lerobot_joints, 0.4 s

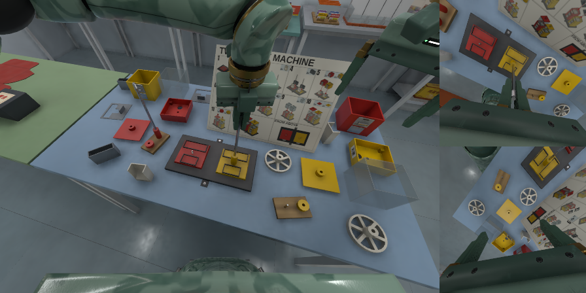R joints 129 62 -92 116 -116 131 -124, 419 -287 304, -1 0 -100, 75 67 0, 110. L joints 127 2 -106 90 -92 92 55, 448 -47 215, 1 0 -100, 2 -100 0, 7. Torso joints 252. Base. Head 0 54. Camera 175 2 497, 59 0 -81, 0 -100 0
{"right_j1.pos": 129.5, "right_j2.pos": 62.1, "right_j3.pos": -92.2, "right_j4.pos": 115.6, "right_j5.pos": -115.6, "right_j6.pos": 131.5, "right_j7.pos": -123.6, "right_grip.pos": 100, "left_j1.pos": 126.7, "left_j2.pos": 2.4, "left_j3.pos": -105.6, "left_j4.pos": 90.1, "left_j5.pos": -92.0, "left_j6.pos": 92.1, "left_j7.pos": 55.3, "left_grip.pos": 7, "t1.pos": 251.8, "forward.pos": 0.0, "left.pos": 0.0, "turn_left.pos": 0.0, "pan.pos": 0.1, "tilt.pos": 53.9}

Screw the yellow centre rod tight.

{"right_j1.pos": 129.4, "right_j2.pos": 62.5, "right_j3.pos": -92.4, "right_j4.pos": 115.4, "right_j5.pos": -115.7, "right_j6.pos": 131.4, "right_j7.pos": -124.1, "right_grip.pos": 100, "left_j1.pos": 126.8, "left_j2.pos": 1.1, "left_j3.pos": -106.1, "left_j4.pos": 87.8, "left_j5.pos": -91.2, "left_j6.pos": 92.8, "left_j7.pos": -0.1, "left_grip.pos": 0, "t1.pos": 251.7, "forward.pos": 0.0, "left.pos": 0.1, "turn_left.pos": 0.0, "pan.pos": 0.1, "tilt.pos": 53.9}
